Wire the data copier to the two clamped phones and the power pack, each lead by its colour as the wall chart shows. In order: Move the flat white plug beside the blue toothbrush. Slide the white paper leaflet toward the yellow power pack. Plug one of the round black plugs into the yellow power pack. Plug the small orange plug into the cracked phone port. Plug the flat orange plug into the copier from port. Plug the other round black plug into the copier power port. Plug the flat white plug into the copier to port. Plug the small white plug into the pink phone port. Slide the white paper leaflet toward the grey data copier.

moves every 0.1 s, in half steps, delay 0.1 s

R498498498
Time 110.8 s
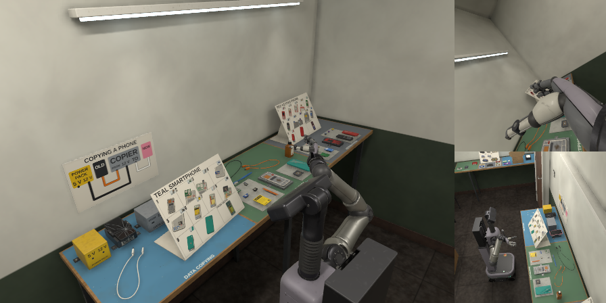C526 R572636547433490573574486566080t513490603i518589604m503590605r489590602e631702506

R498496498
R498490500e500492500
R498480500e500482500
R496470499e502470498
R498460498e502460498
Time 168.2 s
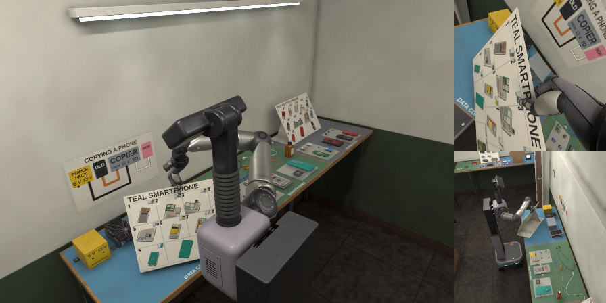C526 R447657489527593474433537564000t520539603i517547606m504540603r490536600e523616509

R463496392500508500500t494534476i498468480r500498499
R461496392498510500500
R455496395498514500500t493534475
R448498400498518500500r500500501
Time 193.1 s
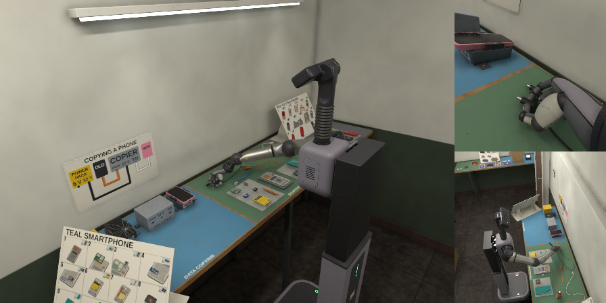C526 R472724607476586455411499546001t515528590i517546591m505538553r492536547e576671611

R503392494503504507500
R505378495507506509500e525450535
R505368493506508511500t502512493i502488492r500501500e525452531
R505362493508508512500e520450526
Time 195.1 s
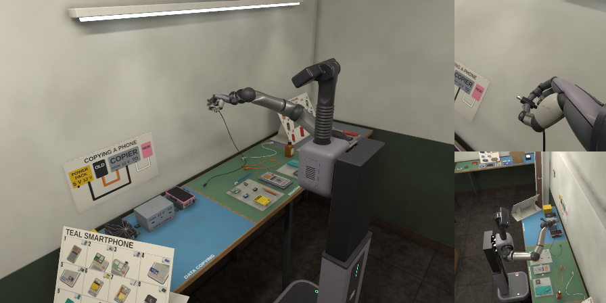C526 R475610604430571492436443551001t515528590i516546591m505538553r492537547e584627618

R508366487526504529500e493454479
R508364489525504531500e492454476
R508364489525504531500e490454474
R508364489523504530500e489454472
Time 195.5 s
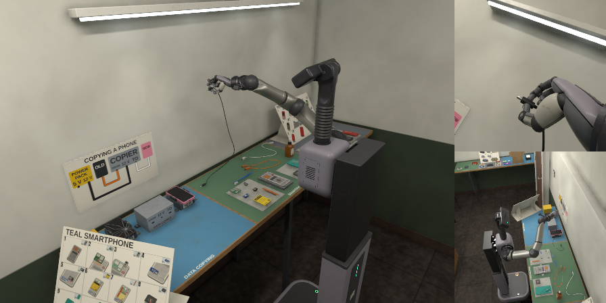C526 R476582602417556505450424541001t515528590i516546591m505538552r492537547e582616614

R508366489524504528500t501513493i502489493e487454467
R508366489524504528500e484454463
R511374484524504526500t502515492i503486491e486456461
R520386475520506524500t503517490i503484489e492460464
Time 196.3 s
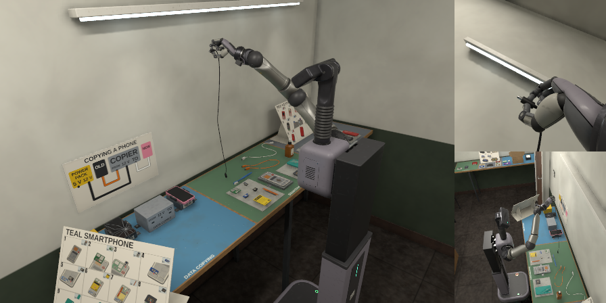C526 R482543596407531521475407525001t515528590i516546591m505538553r492537547e580602603

R595484402489520492500t501512493i502489493e531454473
R598488401488522490500t502515492i503487491m500499501e529450462
R593488404488520490500t502518490i503485489e528448454
R584488413489518490500t503520488i504483487e522452451
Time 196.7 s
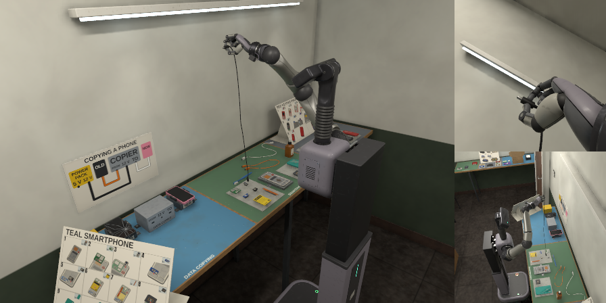C526 R501539578412536531475410535001t515528590i516546591m505538552r492537546e587592597

R566492430491514490500t503522486i504481485r500500501
R547496451493510493500t504523484i505480483
R527498472495506495500t504522486i505481485
R510498488498504498500t503518489i504484488m500501499r500500499
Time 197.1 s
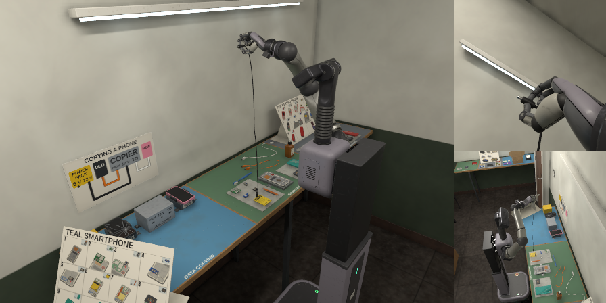C526 R512538567416541536474413541000t515529590i516546591m505538553r492537547e590587591

Rt502513493i503487492m500501498
Rt502510495i502490495m500501499
Ri502490494
Rm500500501
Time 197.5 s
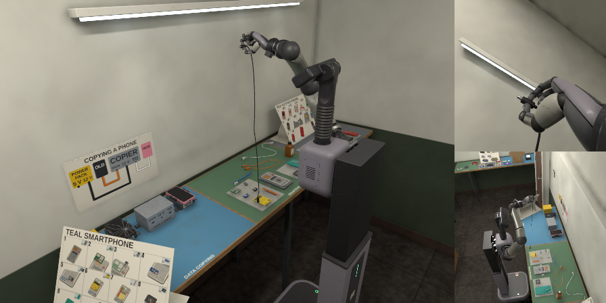C526 R514538566417543537474413542002t515528590i516546591m505539551r492536546e590586590

hold
hold
R498500500
hold
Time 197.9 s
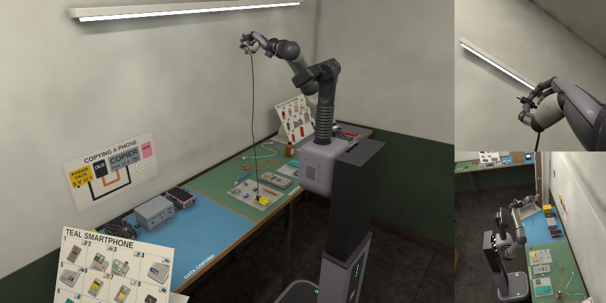C526 R514538566417543537474413542002t515528590i516546591m505539552r492536546e590586590

hold
hold
hold
hold
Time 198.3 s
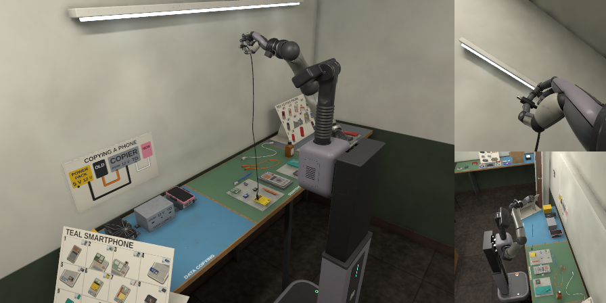C526 R514538566417543537474413542002t515528590i516546591m505539552r492536546e590586590

hold
hold
hold
hold
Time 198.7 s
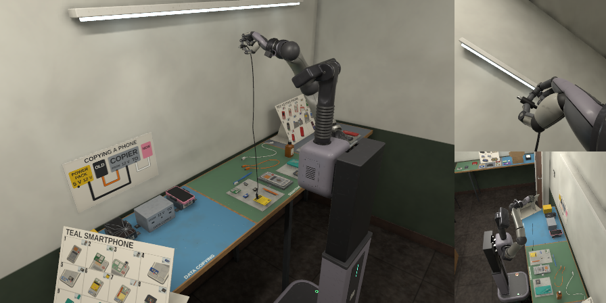C526 R514538566417543537474413542002t515528590i516546591m505539552r492536546e590586590

hold
hold
hold
hold
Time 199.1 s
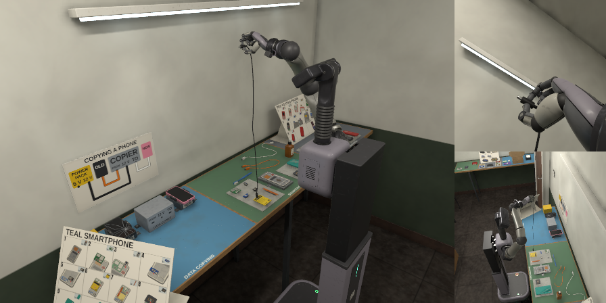C526 R514538566417543537474413542002t515528590i516546591m505539552r492536546e590586590

hold
hold
hold
hold
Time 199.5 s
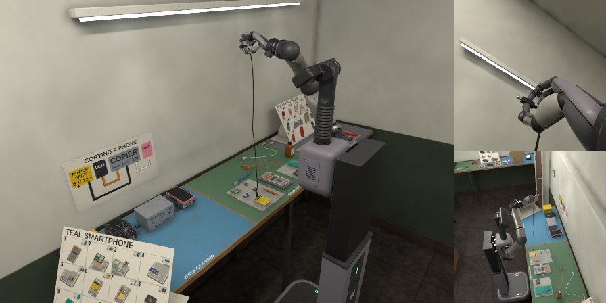C526 R514538566417543537474413542002t515528590i516546591m505539552r492536546e590586590

hold
hold
hold
hold
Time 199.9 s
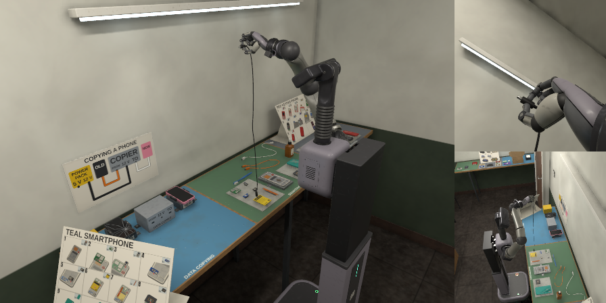C526 R514538566417543537474413542002t515528590i516546591m505539552r492536546e590586590

hold
hold
hold
hold
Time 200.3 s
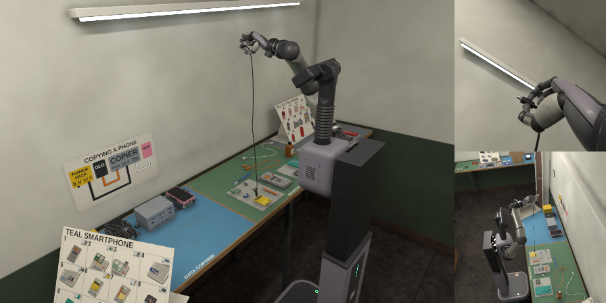C526 R514538566417543537474413542002t515528590i516546591m505539552r492536546e590586590

hold
hold
hold
hold
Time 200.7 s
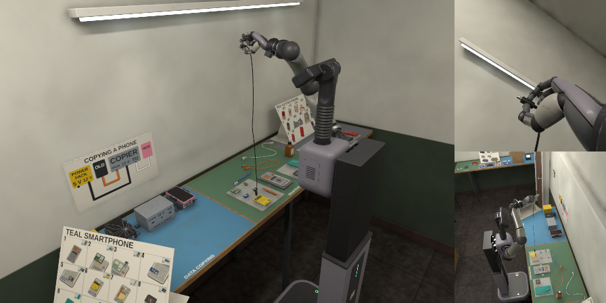C526 R514538566417543537474413542002t515528590i516546591m505539552r492536546e590586590

hold
hold
hold
hold
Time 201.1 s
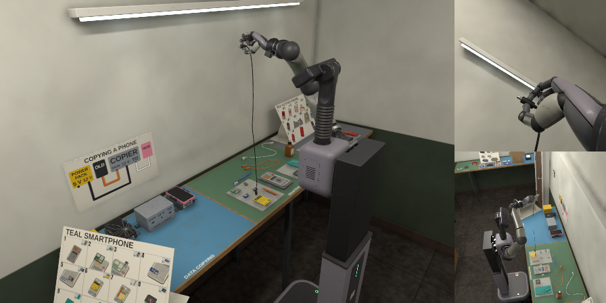C526 R514538566417543537474413542002t515528590i516546591m505539552r492536546e590586590

hold
hold
hold
hold
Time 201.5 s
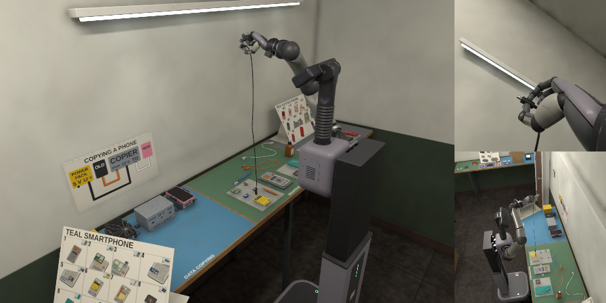C526 R514538566417543537474413542002t515528590i516546591m505539552r492536546e590586590

hold
hold
hold
hold
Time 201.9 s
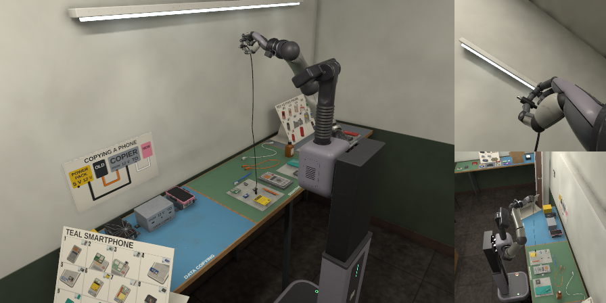C526 R514538566417543537474413542002t515528590i516546591m505539552r492536546e590586590

hold
hold
hold
hold
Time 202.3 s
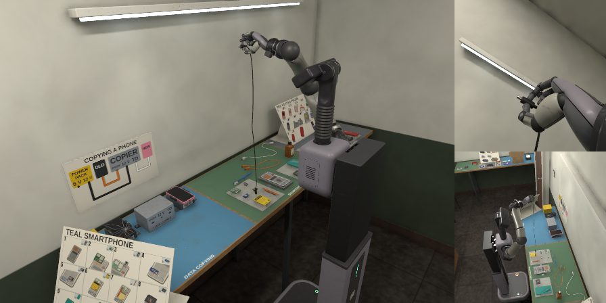C526 R514538566417543537474413542002t515528590i516546591m505539552r492536546e590586590

hold
hold
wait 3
B500502500
B500511500
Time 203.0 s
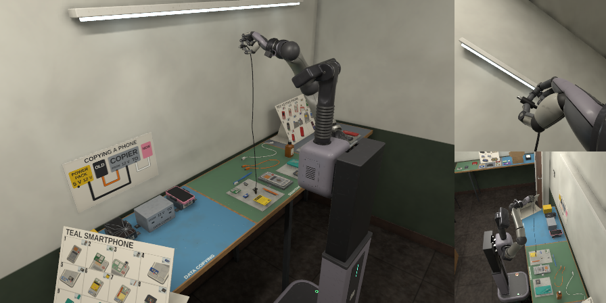C526 R514538566417543537474413542002t515528590i516546591m505539552r492536546e590586590

B500525500
B500540500
B499551500
B499558499
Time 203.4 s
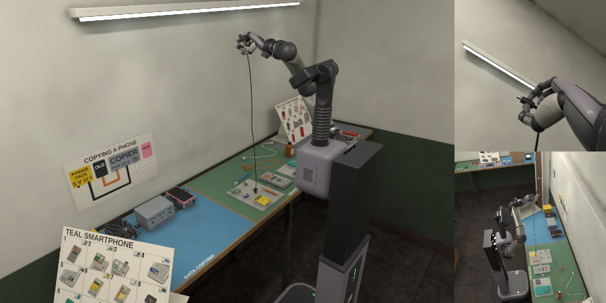C526 R506538558417542537474413542002t515528590i516546591m505539552r492536546e579586578

B500560499
B500558499
B499551500
B499540500
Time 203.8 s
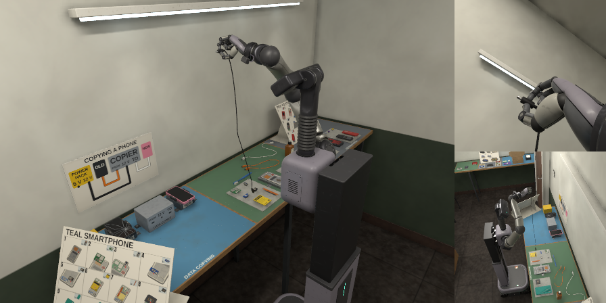C526 R488538539417543537474413542002t515528590i516546591m505539552r492536546e563586561

B500527500
B500512500
hold
hold
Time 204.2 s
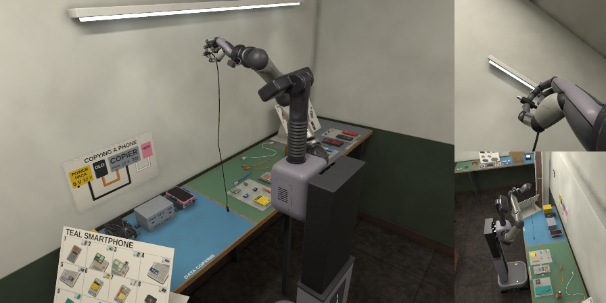C526 R480538531418543537474413542002t515528590i516546591m505539552r492536546e558586556

hold
hold
hold
hold
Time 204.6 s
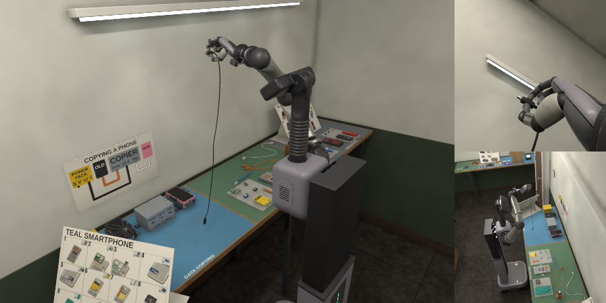C526 R482538533417542537474413542002t515528590i516546591m505539552r492536546e559586556

hold
hold
hold
hold
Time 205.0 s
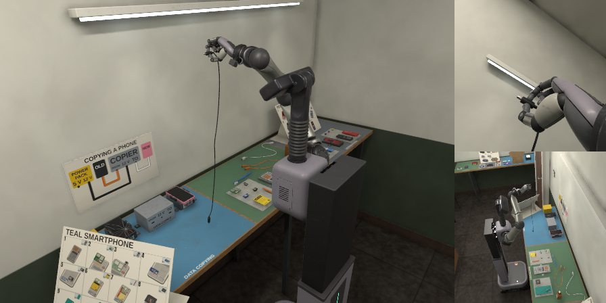C526 R482538533417543537474413542002t515528590i516546591m505539552r492536546e559586556

hold
hold
hold
hold
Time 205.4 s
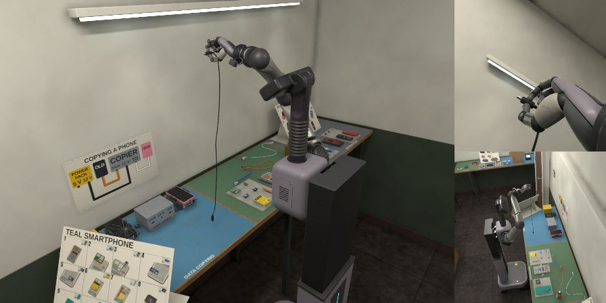C526 R482538532417543537474413542002t515528590i516546591m505539552r492536546e559586556

hold
R500500500 B500501500
R502500500 B500502500
R502500502 B500503500
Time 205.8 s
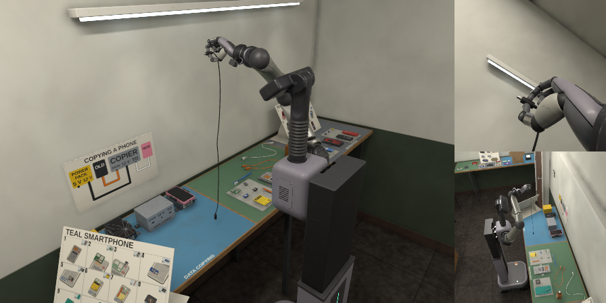C526 R482538532417542537474413542002t515528590i516546591m505539552r492536546e558586556

R504500503 B500503500
R505498505 B500503500
R507498505 B500504500
R507498507 B500505500
